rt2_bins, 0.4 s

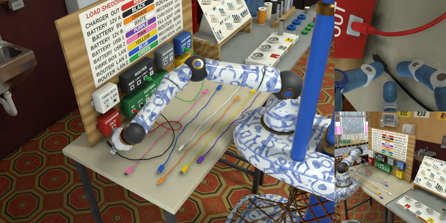R 582 402 41, 69 -24 -68, -65 21 -73, 19, tips 0 -18 147, 16 9 147, -15 9 146. Base. Camera -273 1089 975, 52 -61 -60, -80 -60 -8

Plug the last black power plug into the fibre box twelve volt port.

0 133 132 124 130 128 128 244 128 135 128 122 125 128 133 125 128 128 128 128
